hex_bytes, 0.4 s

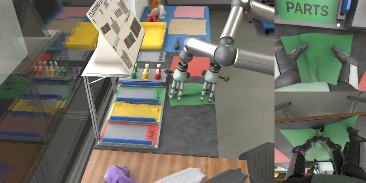R 325 1074 1472, -24 97 4, -16 0 -99, 0, tips 0 -14 146, 23 78 145, 0 2 147, -23 84 143. L 153 1071 1497, -23 97 3, 14 1 99, 67, tips 0 43 146, 23 -101 131, 0 -42 147, -23 -101 131. Base. Camera 1097, -4 58 81, 100 7 0

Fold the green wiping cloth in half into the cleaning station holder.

7EA7FA7C2800800800FFF8007D481880080080080083D8208008008008147EC7978037FE7E46468007D880B800800800800800800800800800800800800
